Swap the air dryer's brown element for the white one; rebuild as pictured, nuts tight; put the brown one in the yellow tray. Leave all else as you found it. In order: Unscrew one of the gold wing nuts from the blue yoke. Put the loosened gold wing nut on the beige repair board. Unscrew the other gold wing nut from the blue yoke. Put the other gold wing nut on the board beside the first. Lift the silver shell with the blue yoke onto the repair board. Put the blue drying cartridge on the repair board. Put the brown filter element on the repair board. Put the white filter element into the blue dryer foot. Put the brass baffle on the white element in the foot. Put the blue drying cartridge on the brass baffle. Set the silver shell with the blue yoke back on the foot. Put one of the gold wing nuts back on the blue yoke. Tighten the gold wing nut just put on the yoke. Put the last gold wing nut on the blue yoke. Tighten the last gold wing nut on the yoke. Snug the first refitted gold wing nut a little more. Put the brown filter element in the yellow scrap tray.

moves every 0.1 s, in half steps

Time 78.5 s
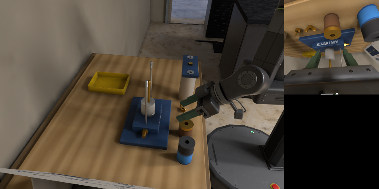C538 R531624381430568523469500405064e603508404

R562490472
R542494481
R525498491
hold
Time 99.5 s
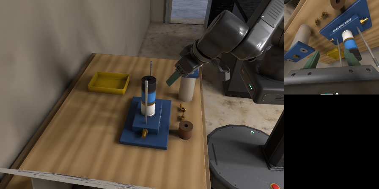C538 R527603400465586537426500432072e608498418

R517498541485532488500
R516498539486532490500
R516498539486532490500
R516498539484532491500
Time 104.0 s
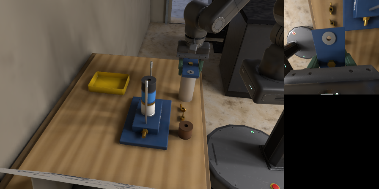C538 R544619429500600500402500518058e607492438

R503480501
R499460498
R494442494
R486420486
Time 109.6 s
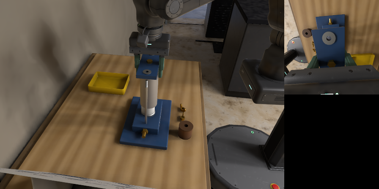C538 R504597394500600500402500517058e587508422

R503508501
hold
hold
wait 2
R503494503
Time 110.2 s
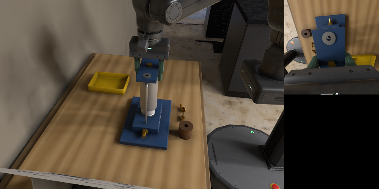C538 R504599394500600500402500517058e587509422

R503498503
R503502501
R503502501
R503502501
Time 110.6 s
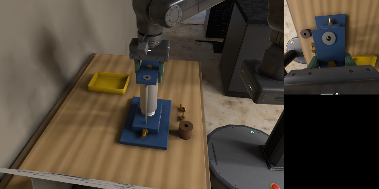C538 R504601394500600500402500517058e586509422

R503502503
R503502503
R503502501
R503502501
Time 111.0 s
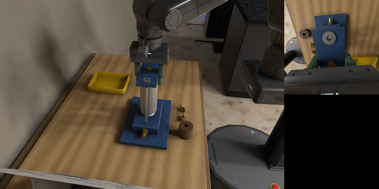C538 R504604394500600500402500517058e586510421

R503502501
R503502503
R503502503
R503502503
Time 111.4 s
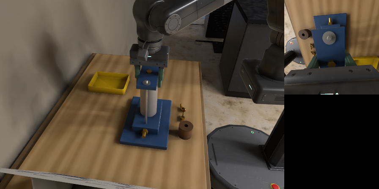C538 R504606394500600500402500518058e585510421

R503502501
R503500501
R503498501
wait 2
R503492501
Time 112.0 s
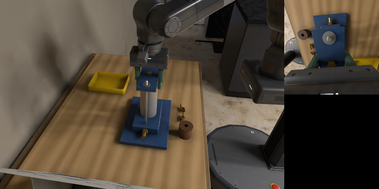C538 R504607394500600500402500518058e585511421

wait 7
R503498501500500500514
hold
hold
hold
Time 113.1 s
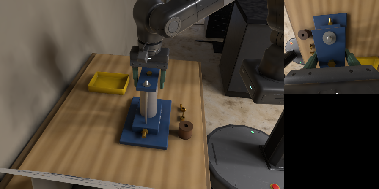C538 R504607394500600500402500518072e585511421

R503496503
R503488503
R501474504
R501446502498500501500
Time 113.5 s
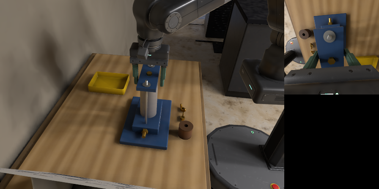C538 R504605394500600500402500518072e585510421

R503424501498500501468
R505422502
R511436507500498500500
R526452514500494500500
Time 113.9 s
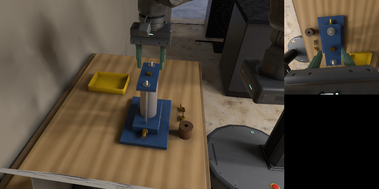C538 R505588395500600500401500516044e590506424

R546468522500490500500
R568486531500482500500
R583506536500474500500
R586530539502470499500
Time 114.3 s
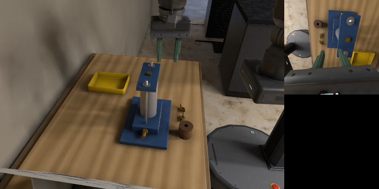C538 R520588401499600500400499501040e601497429

R579550538502470499500
R566568532499470498500
R556578525499470498500
R543588521500470500500
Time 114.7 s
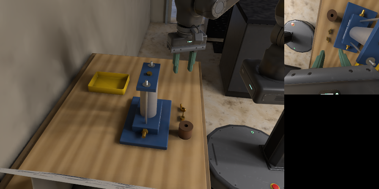C538 R534603407500600500402500478040e607493432

R533594516500468500500
R524598513500468500500
R518598509500470500500
R512592504500476500500
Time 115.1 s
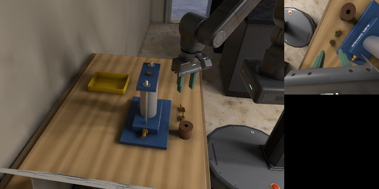C538 R538625410500600500410500456040e601498428

R508580504500482500500
R503558503500490500500
R501536504
R503514501
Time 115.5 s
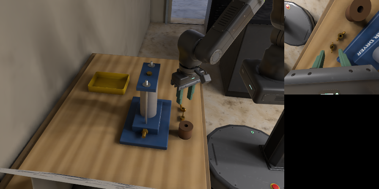C538 R539637410501600501413501451040e593504423

R503502501
hold
hold
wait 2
R501506502498506501500
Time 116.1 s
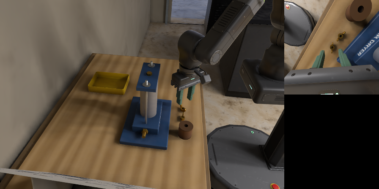C538 R539637410500600500413501451040e593504423

R501514502498514501500
R501528502500520500500
R500538500501522502500
R500538500501514502500
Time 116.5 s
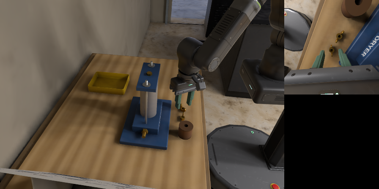C538 R538644410500600500407500464040e589507421

R503532501
R503518501
R503504501498500501500
hold
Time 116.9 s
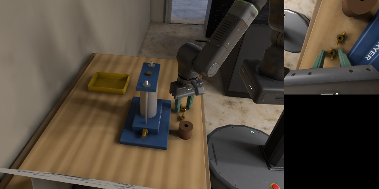C538 R538647410500600500406500465040e587510419

R501498502500500500460
hold
R503498501
hold
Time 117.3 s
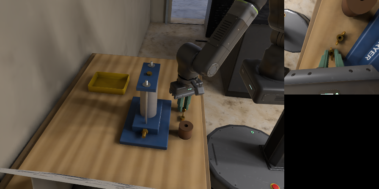C538 R538647410500600500406500465016e587510419

hold
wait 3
R501484502
R501468502
R504444501500492500500
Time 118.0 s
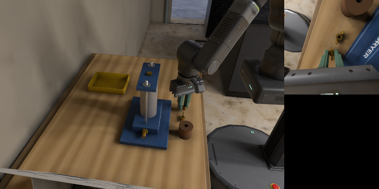C538 R538644410500600500406500465016e589508421

R506428498500482500500
R506424498500474500500
R506430498500468500500
R503434497500464500500
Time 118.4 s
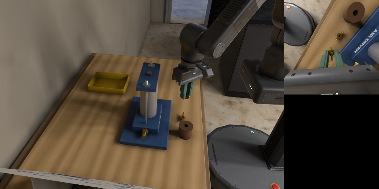C538 R539631409500600500413500451016e598500425

R502434495500464500500
R500434494500466500500
R498434494500466500500
R494436496499464498500
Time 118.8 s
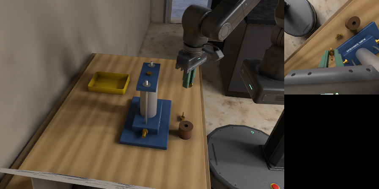C538 R539615407499600500431499428016e606495430

R487436494499464498500
R482438496500464500500
R477442495500466500500
R470444498500466500500
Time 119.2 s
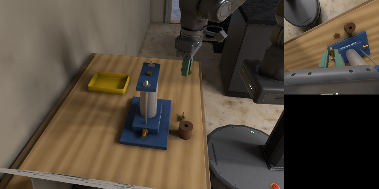C538 R535601406500600499453500412016e609493432

R463448498500464500500
R456454501500464500500
R449462501500466500500
R444470503500466500500
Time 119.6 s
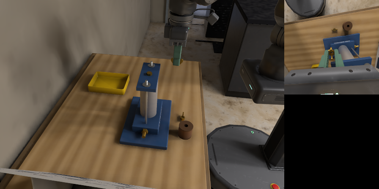C538 R525591406501600499478500402016e605494432

R441478506501466502500
R437488508501468502500
R436496510500474500500
R448504510500484500500
